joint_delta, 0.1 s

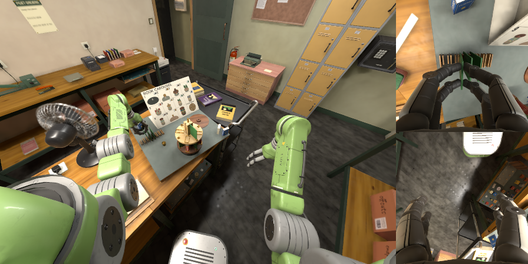R joints 7 -25 97 45 109 160 12, 469 -246 215, 0 0 -100, 0 100 0, 126, tips 18 -74 147, 18 74 147, -18 74 147, -18 -74 147. L joints 32 42 33 21 154 113 -110, 627 475 147, 16 -13 -98, 72 -66 21, 0, tips 19 7 146, 18 -7 146, -18 -7 146, -18 7 146. Torso joints 845. Base. Head 10 48. Camera 112 16 790, 66 12 -75, 17 -98 0

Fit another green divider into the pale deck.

R500499500501500500500500 L496476567502462562478500t500490495i500515493m500514493r500485493 B500500500
